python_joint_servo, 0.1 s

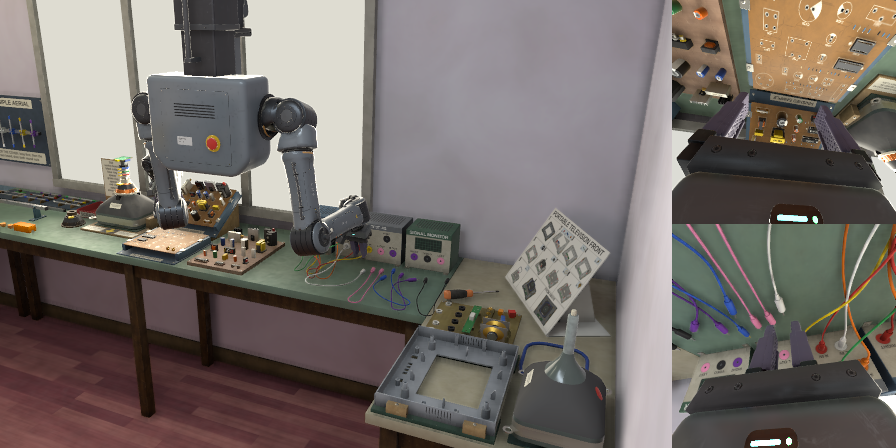R joints -18 12 12 112 -43 -67 43, 393 -322 89, 39 -3 -92, 7 100 0, 21. L joints -5 -10 33 124 53 -100 -87, 336 439 184, 39 -1 -92, 2 100 0, 94. Torso joints 529. Base. Camera -1500 -1006 887, 87 36 -33, 38 -92 0
right.servo_j([-0.317, 0.217, 0.201, 1.961, -0.742, -1.168, 0.752])
right.gripper.move(0.021)
left.servo_j([-0.085, -0.173, 0.583, 2.167, 0.918, -1.743, -1.520])
left.gripper.move(0.094)
torso.move(0.529)
base.move(0.000, 0.000, 0.000)

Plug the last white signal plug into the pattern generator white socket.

right.servo_j([-0.297, 0.277, 0.149, 1.856, -0.684, -1.070, 0.682])
left.servo_j([-0.085, -0.173, 0.584, 2.167, 0.917, -1.744, -1.521])
